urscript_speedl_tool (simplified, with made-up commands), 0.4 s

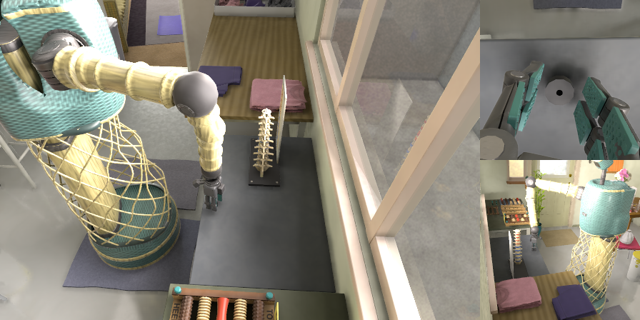R -113 1142 832, 0 100 0, 36 0 93, 48. Base. Camera 1171, 0 72 69, 100 0 0

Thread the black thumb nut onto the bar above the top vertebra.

speedl(in_tool([-0.001, 0.000, 0.004, 0.00, 0.00, 0.00]), a=5)
rq_move(198)
set_base([0.000, 0.000, 0.000])
